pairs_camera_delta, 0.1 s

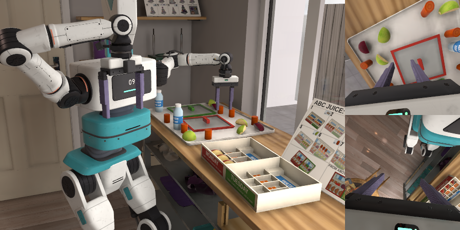R -155 -18 1076, 0 96 29, 66 -22 72, 128. L 273 -40 1800, 0 96 29, -99 3 -11, 58. Base. Camera 1394, 0 -96 -29

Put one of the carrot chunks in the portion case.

R: position x=+0 y=+0 z=+0 rotation rx=-0.1 ry=+0.0 rz=+0.0 | L: position x=+5 y=-16 z=+64 rotation rx=+0.6 ry=+1.8 rz=+0.9 | base forward=+0 left=+0 turn_left=+0.0
